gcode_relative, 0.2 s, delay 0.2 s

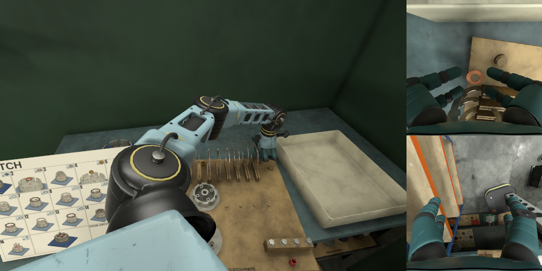R 272 -500 271, -1 0 -100, -95 32 1, 112, tips 19 -66 131, 19 66 131, -19 66 131, -19 -66 131. L 532 491 38, 2 -1 -100, -24 -97 0, 35, tips 18 25 110, 19 -26 110, -19 -25 109, -19 25 110. Base. Head 67 42. Camera 85 77 651, 29 69 -66, 92 -39 0

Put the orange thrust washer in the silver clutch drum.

T2 G91 G1 X-0.6 Y-0.9 Z-5.6 A0.0 B0.0 C0.0 S34.6
